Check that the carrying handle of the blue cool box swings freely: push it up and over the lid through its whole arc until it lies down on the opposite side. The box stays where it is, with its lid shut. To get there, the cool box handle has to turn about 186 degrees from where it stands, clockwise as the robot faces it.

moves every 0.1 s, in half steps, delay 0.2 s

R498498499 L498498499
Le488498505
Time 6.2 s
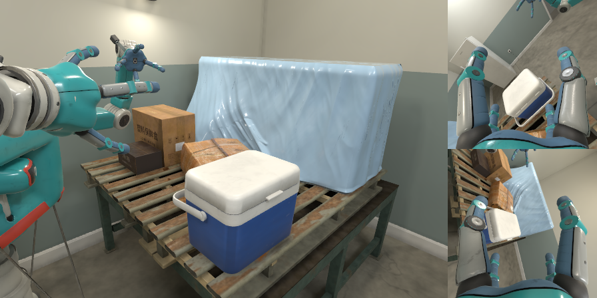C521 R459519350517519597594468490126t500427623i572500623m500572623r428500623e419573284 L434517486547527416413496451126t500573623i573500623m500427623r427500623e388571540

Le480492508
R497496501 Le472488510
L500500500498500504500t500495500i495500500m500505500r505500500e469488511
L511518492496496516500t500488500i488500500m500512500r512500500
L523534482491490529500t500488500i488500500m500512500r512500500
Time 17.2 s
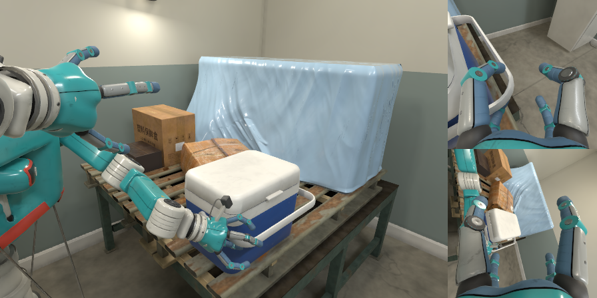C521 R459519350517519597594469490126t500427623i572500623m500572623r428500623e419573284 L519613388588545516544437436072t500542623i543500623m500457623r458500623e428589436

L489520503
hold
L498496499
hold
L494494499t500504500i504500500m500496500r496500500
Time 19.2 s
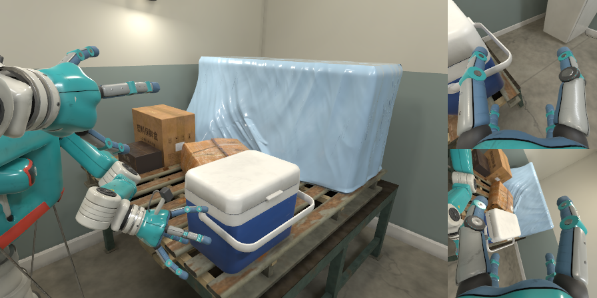C521 R459519350517519597594469490126t500427623i572500623m500572623r428500623e419573284 L487603378587547514542444428126t500573623i573500623m500427623r427500623e424596438

hold
hold
L498496499
hold
hold
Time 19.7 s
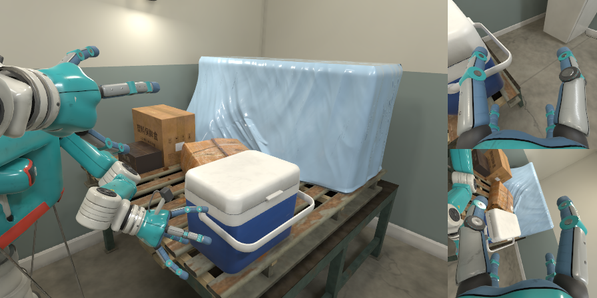C521 R459519350517519597594469490126t500427623i572500623m500572623r428500623e419573284 L487603378587546514542444428126t500572623i573500623m500427623r427500623e424596438

hold
hold
hold
hold
hold
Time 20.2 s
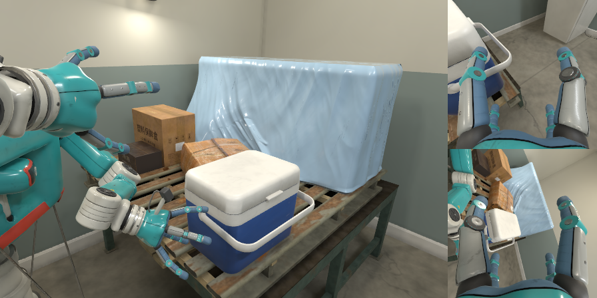C521 R459519350517519597594469490126t500427623i572500623m500572623r428500623e419573284 L487603378587546514541444428126t500572623i573500623m500427623r427500623e424596438

done
